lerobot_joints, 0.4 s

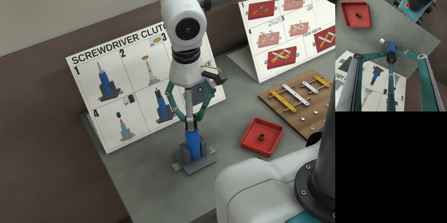R joints 105 26 -94 107 -82 88 163, 433 10 159, 0 0 -100, -13 99 0, 30, tips 0 -21 199, 19 10 199, -19 11 200. Torso joints 277. Camera -134 211 816, 68 -17 -71, -34 -93 -10
{"j1.pos": 105.1, "j2.pos": 26.4, "j3.pos": -94.0, "j4.pos": 107.3, "j5.pos": -82.0, "j6.pos": 87.7, "j7.pos": 162.9, "grip.pos": 17, "thumb_x.pos": 0.0, "thumb_y.pos": -20.5, "thumb_z.pos": 199.4, "index_x.pos": 18.7, "index_y.pos": 10.4, "index_z.pos": 199.2, "middle_x.pos": -19.0, "middle_y.pos": 10.5, "middle_z.pos": 199.7, "t1.pos": 277.0}

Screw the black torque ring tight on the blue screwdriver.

{"j1.pos": 105.1, "j2.pos": 26.4, "j3.pos": -94.0, "j4.pos": 107.3, "j5.pos": -82.0, "j6.pos": 87.7, "j7.pos": 162.9, "grip.pos": 22, "thumb_x.pos": 0.0, "thumb_y.pos": -24.7, "thumb_z.pos": 199.5, "index_x.pos": 22.1, "index_y.pos": 13.2, "index_z.pos": 199.2, "middle_x.pos": -22.3, "middle_y.pos": 12.5, "middle_z.pos": 199.7, "t1.pos": 277.0}
